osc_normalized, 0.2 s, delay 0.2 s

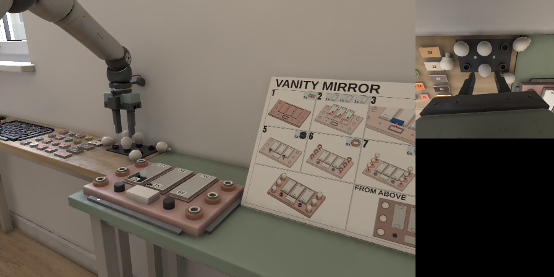R 348 577 797, 0 0 -100, 82 -58 0, 44. Base. Camera 489 -390 1061, 12 95 -30, 99 -13 -1

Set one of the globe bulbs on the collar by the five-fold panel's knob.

[0.000, 0.000, -0.085, 0.000, 0.000, 0.000, 0.20, 0.000, 0.000, 0.000]
